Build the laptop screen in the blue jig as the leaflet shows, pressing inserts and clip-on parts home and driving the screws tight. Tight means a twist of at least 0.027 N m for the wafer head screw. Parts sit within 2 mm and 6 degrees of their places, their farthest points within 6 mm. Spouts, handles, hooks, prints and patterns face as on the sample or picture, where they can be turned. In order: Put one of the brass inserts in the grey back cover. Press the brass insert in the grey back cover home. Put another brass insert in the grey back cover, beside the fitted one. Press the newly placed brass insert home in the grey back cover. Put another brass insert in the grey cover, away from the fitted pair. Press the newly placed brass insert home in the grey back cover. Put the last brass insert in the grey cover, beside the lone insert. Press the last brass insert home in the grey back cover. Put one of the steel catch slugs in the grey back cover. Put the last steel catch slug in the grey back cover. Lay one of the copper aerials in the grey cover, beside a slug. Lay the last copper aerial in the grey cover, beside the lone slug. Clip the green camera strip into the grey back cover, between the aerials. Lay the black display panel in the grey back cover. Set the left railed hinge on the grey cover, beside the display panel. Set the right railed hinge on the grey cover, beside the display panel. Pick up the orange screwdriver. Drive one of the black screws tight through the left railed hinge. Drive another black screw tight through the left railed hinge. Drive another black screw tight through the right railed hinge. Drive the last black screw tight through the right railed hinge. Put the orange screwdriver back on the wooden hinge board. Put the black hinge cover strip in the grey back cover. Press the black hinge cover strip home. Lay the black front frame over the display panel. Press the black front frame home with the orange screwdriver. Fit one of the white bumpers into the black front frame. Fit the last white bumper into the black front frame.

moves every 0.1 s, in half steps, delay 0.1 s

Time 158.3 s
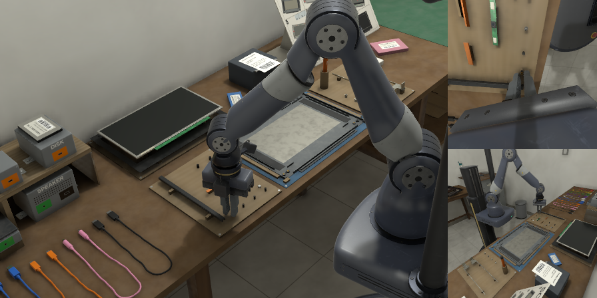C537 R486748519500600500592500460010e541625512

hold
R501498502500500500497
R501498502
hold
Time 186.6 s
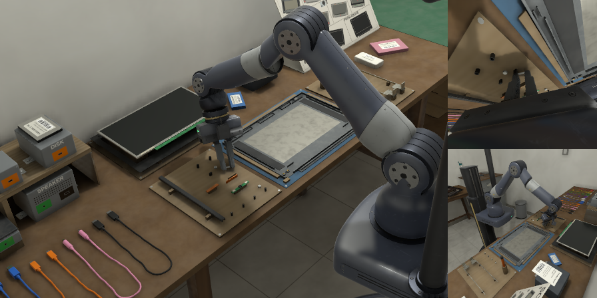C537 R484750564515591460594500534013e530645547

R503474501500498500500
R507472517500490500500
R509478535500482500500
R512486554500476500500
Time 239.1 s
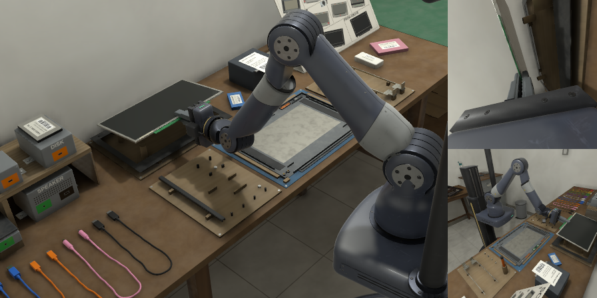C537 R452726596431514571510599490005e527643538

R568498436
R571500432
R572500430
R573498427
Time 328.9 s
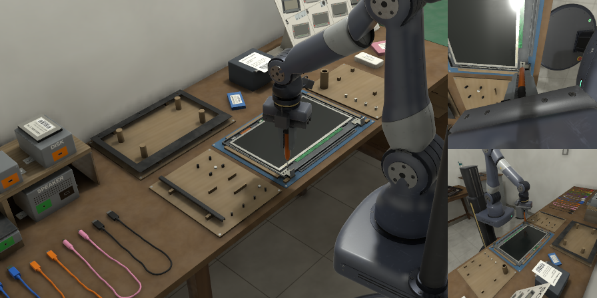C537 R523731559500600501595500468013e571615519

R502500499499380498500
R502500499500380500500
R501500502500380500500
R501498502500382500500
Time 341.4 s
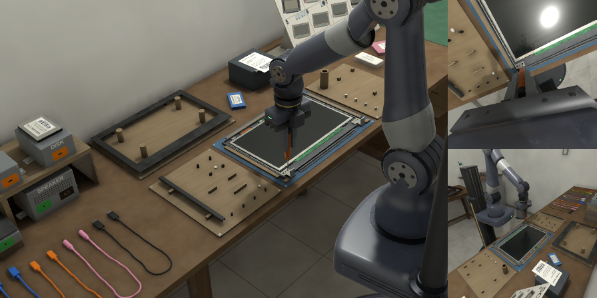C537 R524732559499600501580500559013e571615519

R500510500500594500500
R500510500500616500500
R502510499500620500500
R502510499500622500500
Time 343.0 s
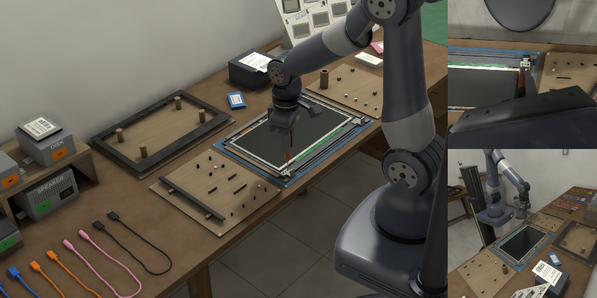C537 R523732559501600501456501410013e570615520

R503482501
R506470508498496501500
R515468520500490500500
R534480538500478500500
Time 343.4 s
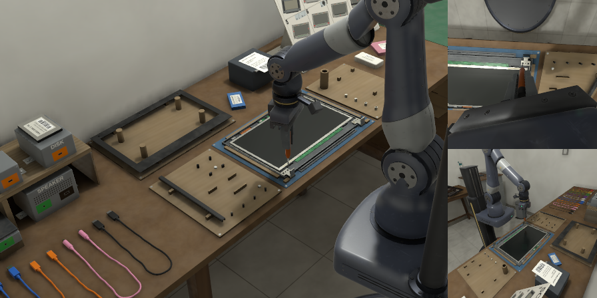C537 R524729560501600500457500410013e572614518

R552492556500466500500
R566496572500458500500
R574496579502452499500
R575496583502450499500
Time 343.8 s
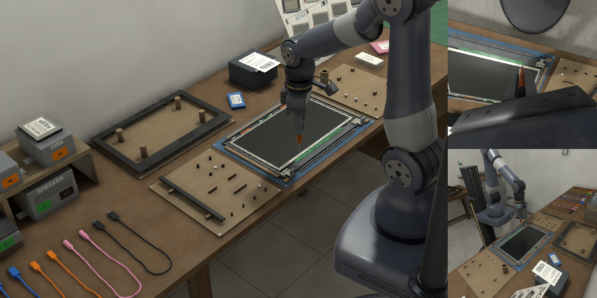C537 R534726571500600500479500402013e575614520

R577498582501450497500
R577498582501450497500
R577498582500448500500
R575500583500444500500
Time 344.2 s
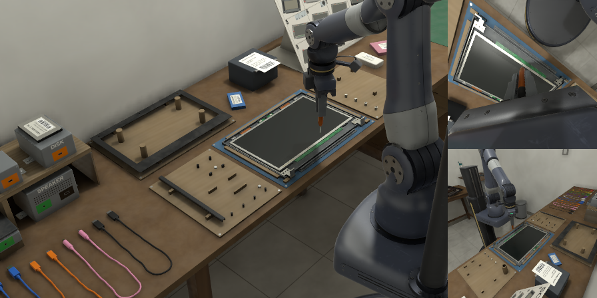C537 R550725589501600500516500401013e577615527

R576502585502440499500
R578502584502438499500
R577502582501436497500
R574502581501436497500
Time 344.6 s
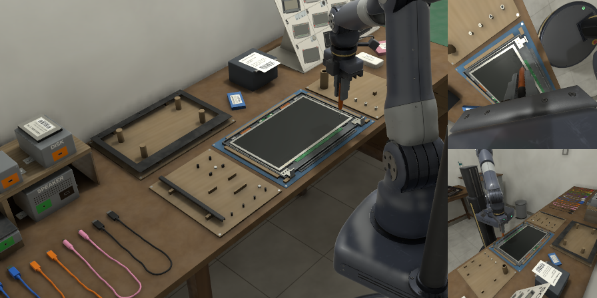C537 R566725607500600500556500417013e580619539

R574502579502438499500
R569502573500444500500
R557502560500454500500
R538504542502468499500
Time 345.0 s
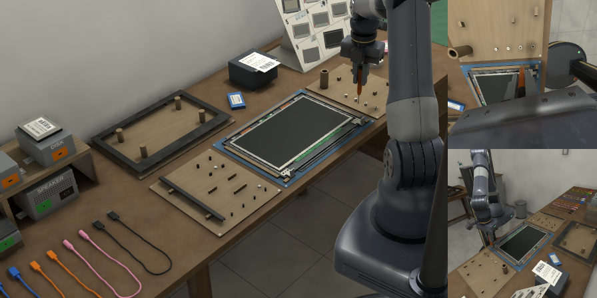C537 R582726624500600500587500450013e585624551

R521504524502480499500
R508502509
hold
hold
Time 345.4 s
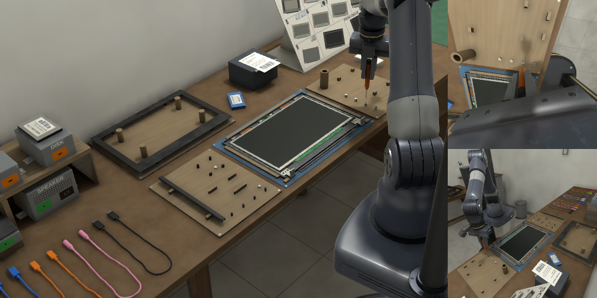C537 R587727631500600501594500466013e587628556

hold
R499498498500498500500
hold
hold
hold
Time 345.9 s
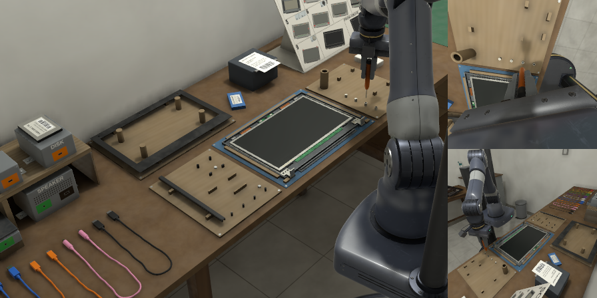C537 R587727631500600501594500466013e587628556

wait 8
R500506496
R500514496
R498514496
R499512498
R501508497
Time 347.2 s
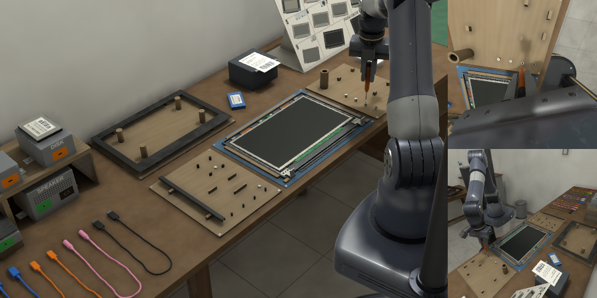C537 R587729631500600501594500466013e587628557

R501506497
hold
hold
hold
R500498500
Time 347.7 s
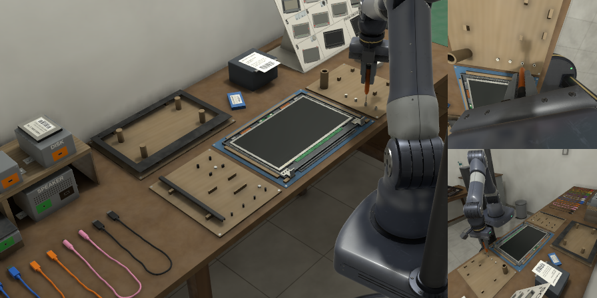C537 R587731630500600501594500466013e587628557

hold
R500500500
R500502500
R500502500
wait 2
R499488498
R498476494500494500500
R495476489500462500500
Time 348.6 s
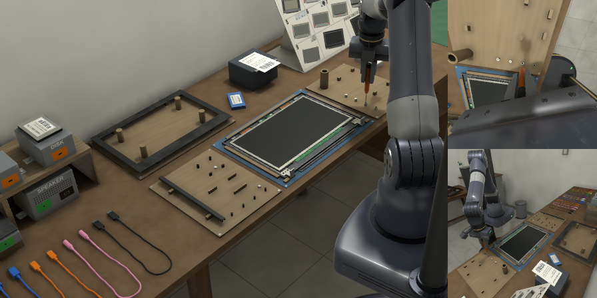C537 R587729630500600501594500467013e587628557

R493486483500426500500
R491492480500402500500
R490494478500394500500
R490496476499392498500
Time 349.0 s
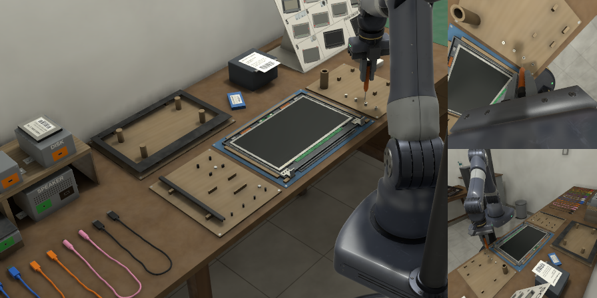C537 R586726627500600501597500523013e587626553

R490496478499390498500
R490498478497392499500
R490498478498390501500
R490498476500390500500
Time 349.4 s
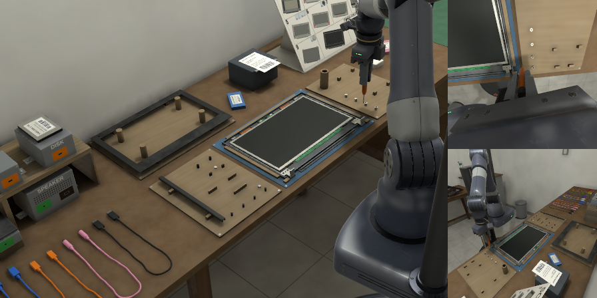C537 R584726622500600500550500587013e586624550

R490498476500390500500
R490500476500392500500
R490502478500390500500
R490502476500388500500
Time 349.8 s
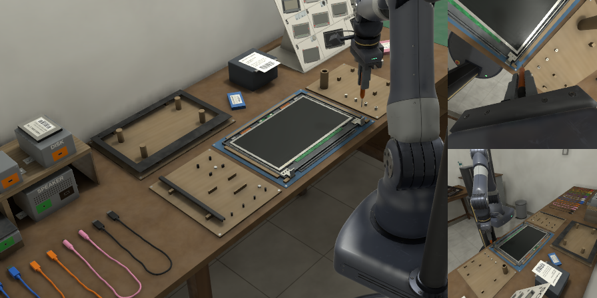C537 R581726617500600500470500595013e585622546

R490502476500390500500
R489502479500390500500
R490504482500396500500
R494508485500428500500
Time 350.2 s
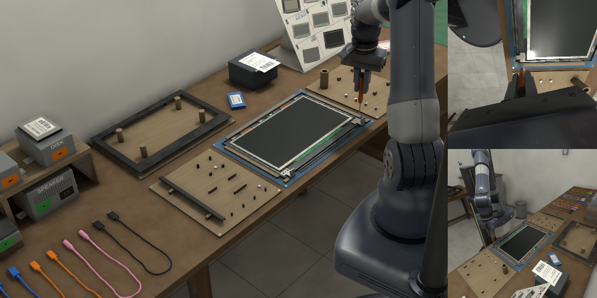C537 R579727613501600500410500543013e584620543

R497512488500464500500
R498510494500488500500
R499504498500496500500
hold
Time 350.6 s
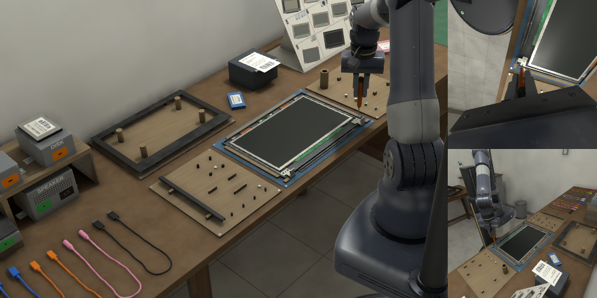C537 R578729611501600500402500518013e584620542

hold
hold
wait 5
R503488507
R507480521500504500500
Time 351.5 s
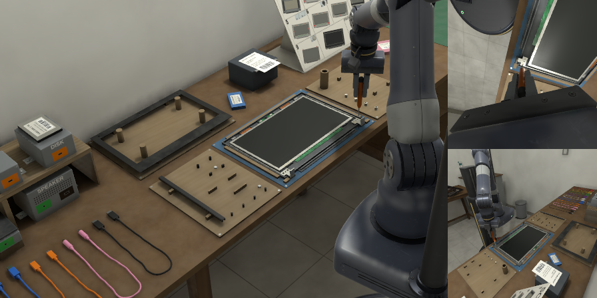C537 R578729611501600500402500518013e584620542

R517486540500510500500
R527496558498516501500
R534500568498520501500
R535500566500518500500
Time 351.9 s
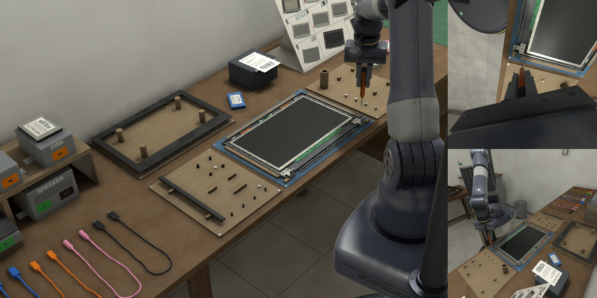C537 R583726621500600499404500527013e585623548

R526504550502512499500
R516508532502506499500
R508506514
hold
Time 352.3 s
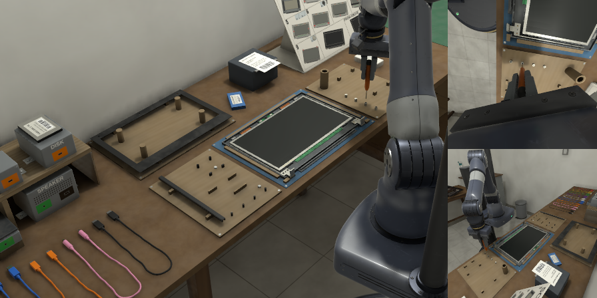C537 R588728631500600499406500534013e587628557

hold
R499498498
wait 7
R499506498
R499512498
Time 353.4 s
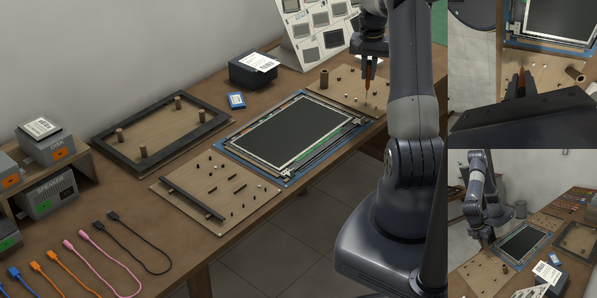C537 R588728631500600500406500534013e587628557

R499514498
R500510500
R500506500
R500504500
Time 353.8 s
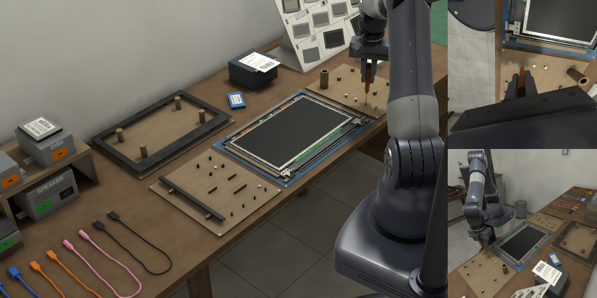C537 R588730631500600500406500534013e587629558

hold
hold
R499490498
R498480496
R492476482501496502500
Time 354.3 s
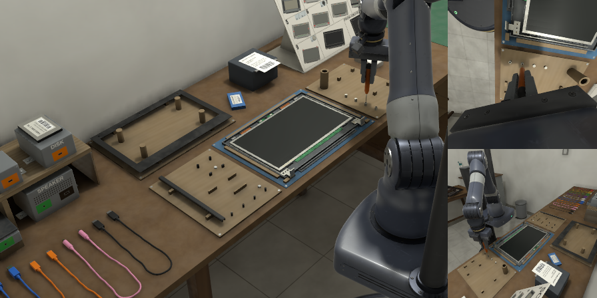C537 R588730631500600500406500534013e587629558

R484480463498492501500
R475486443498486501500
R467492429500482500500
R468500431500482500500
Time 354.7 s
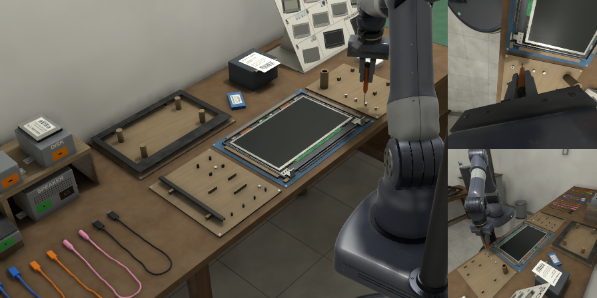C537 R584726624500600499404500528013e586624551

R472506440498484501500
R483512461498490501500
R491514480
R497510493
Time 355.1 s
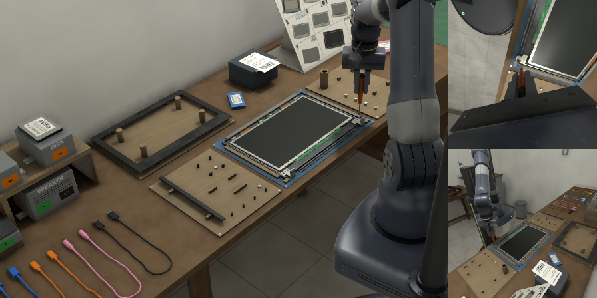C537 R579727612500600499402500517013e584620543

hold
hold
hold
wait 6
R500504504502496499500
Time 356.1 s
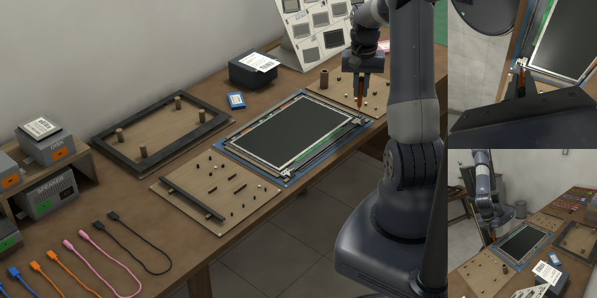C537 R578729611500600499401500517013e584620543

R500508509502494499500
R499508507500496500500
R499508503
R500508500
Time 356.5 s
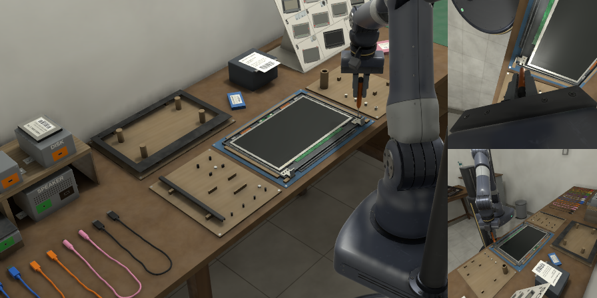C537 R578730612500600499401500514013e584621544

R502508499
hold
hold
hold
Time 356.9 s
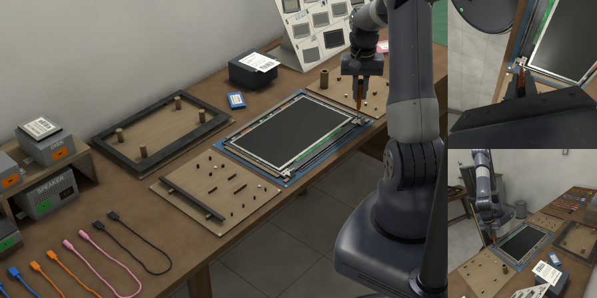C537 R578732612500600499401500514013e584621546

R499502498
R499504498500508500500
R499506498500548500500
R500506500500594500500
R500506500500614500500
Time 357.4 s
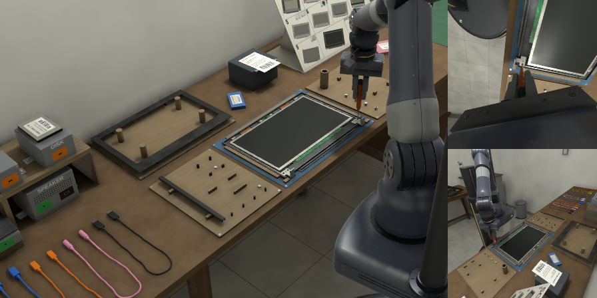C537 R578732612500600500408500538013e584621545

R500506500500620500500
R499506498500622500500
R501506497501622502500
R501506497501620502500
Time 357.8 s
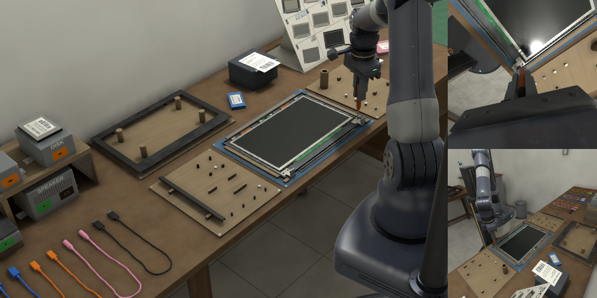C537 R578732612500600500471500596013e584621545

R500506500500622500500
R499506498499620498500
R499506498500620500500
R499506498500622500500
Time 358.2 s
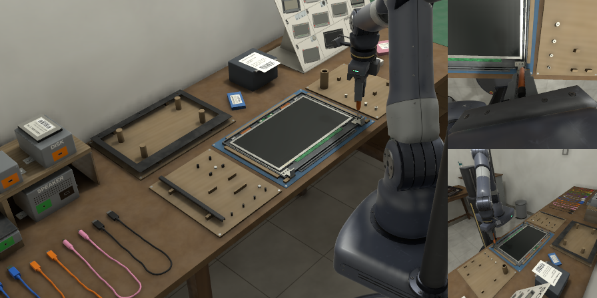C537 R578732612500600501556500583013e584621545

R500504500500624500500
R500504500500620500500
R499504498501620502500
R499504498501620502500
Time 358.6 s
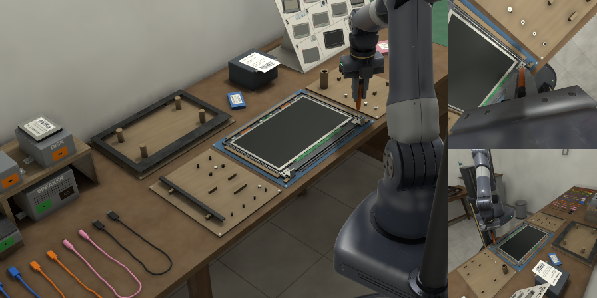C537 R578732612500600500600500507013e584621545

R499504498500622500500
R500504500500620500500
R500504500500622500500
R500504500501622502500
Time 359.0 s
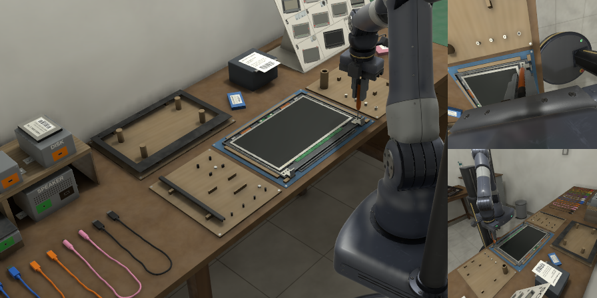C537 R578732612501600500568500427013e584621545

R500504500501622502500
R500504500500620500500
R500504500500620500500
R499504498500622500500
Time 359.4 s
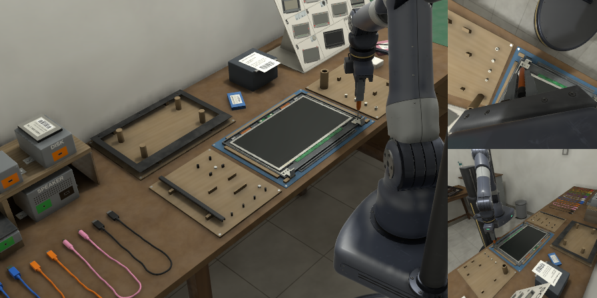C537 R578732612501600500485500401013e584621545

R500504500501622502500
R500504500500620500500
R500504500500612500500
R499504498500570500500
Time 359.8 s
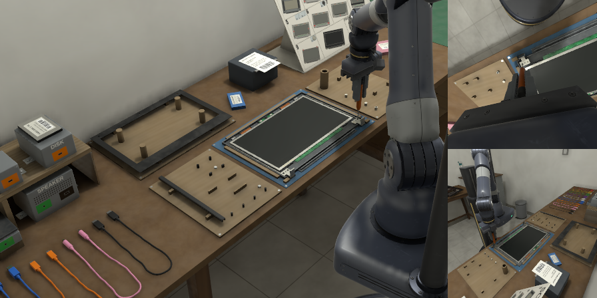C537 R578732612501600499414500450013e584622546

R499504498501526502500
R499504498500506500500
R500504500500502500500
hold
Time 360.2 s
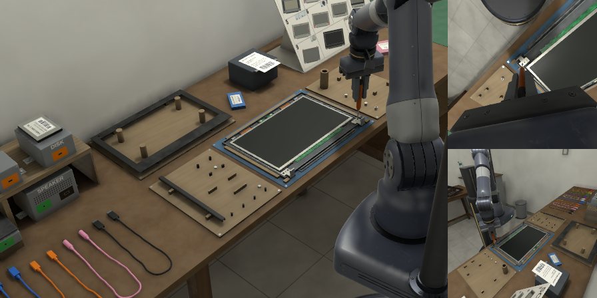C537 R578732612501600500405500469013e584621545

hold
R500500500
R500496500500492500500
R500494500500450500500
R499496498500406500500
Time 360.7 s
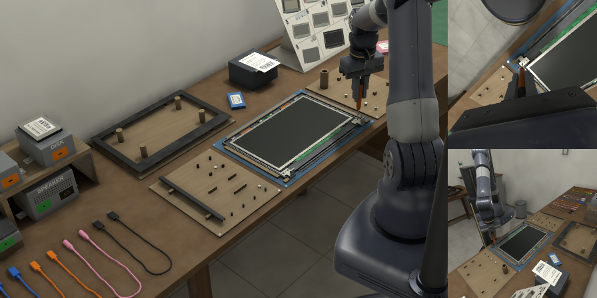C537 R578732612500600499406500467013e584622545

R499498498500386500500
R499500498500380500500
R500500500500380500500
R500500500500382500500
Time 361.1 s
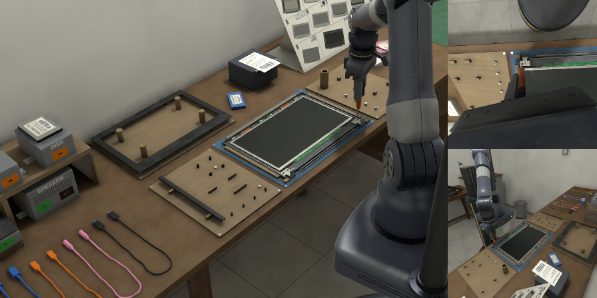C537 R578731612501600500457500410013e584621545

R501498497500382500500
R501498497500382500500
R502500499500380500500
R500500500500382500500
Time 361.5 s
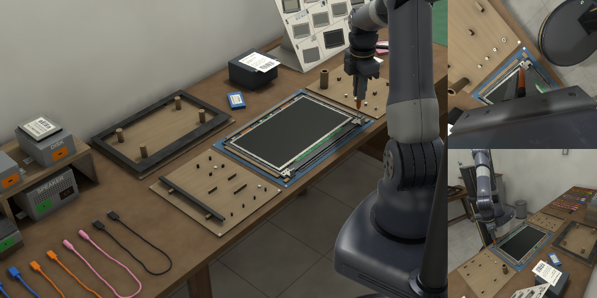C537 R578731612501600501544500410013e584621545

R499500498500382500500
R501498497500380500500
R502498499500380500500
R502500499500380500500
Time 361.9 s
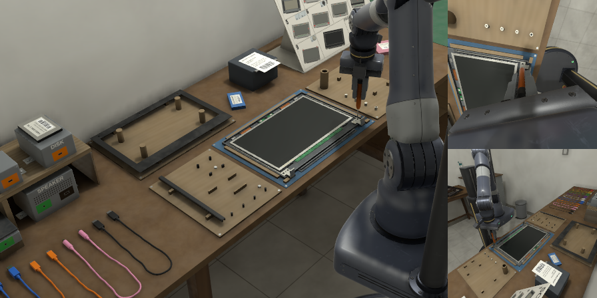C537 R578731612500600501597500478013e584621544

R499500498499380498500
R499500498499380498500
R500500500500382500500
R503500501500382500500
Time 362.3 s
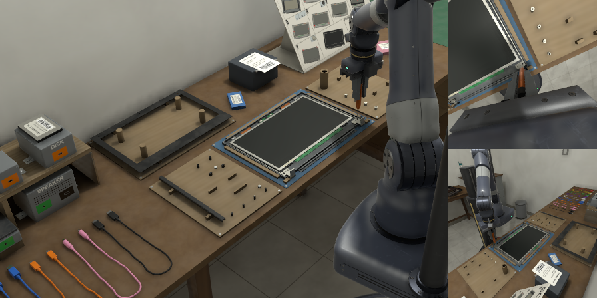C537 R578731612500600500578500563013e584621545

R502498499500380500500
R500498500500380500500
R500498500500380500500
R500500500500382500500
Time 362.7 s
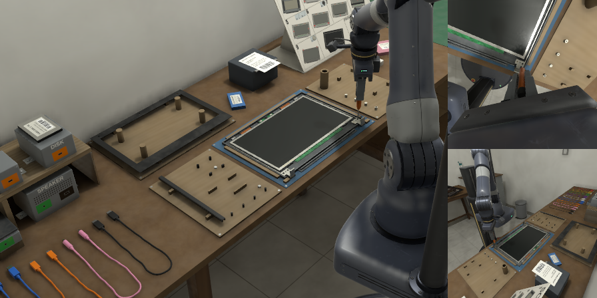C537 R578731612500600500500500600013e584621545

R500500500500380500500
R500498500500380500500
R500498500501380502500
R500500500501390502500
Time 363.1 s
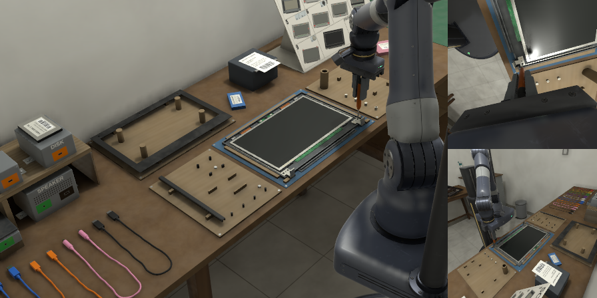C537 R578731612500600499422501562013e584621545

R499504498502432499500
R499508498502482499500
R499506498500546500500
R502504499500594500500
